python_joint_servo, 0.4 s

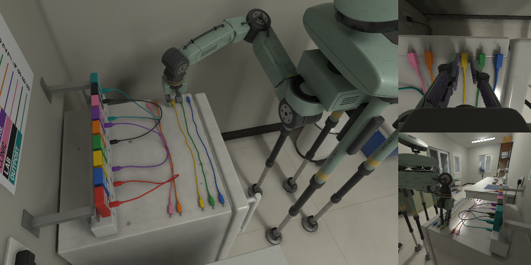R joints 86 110 -85 113 97 -94 117, 620 -257 28, 0 -26 -96, -100 -1 0, 22. Torso joints 575. Base. Camera 761 526 821, -20 -59 -78, -96 26 5
arm.servo_j([1.496, 1.927, -1.476, 1.977, 1.700, -1.639, 2.050])
arm.gripper.move(0.022)
torso.move(0.575)
base.move(0.000, 0.000, 0.000)

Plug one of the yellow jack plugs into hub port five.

arm.servo_j([1.492, 1.922, -1.483, 1.982, 1.694, -1.635, 2.058])
arm.gripper.move(0.000)
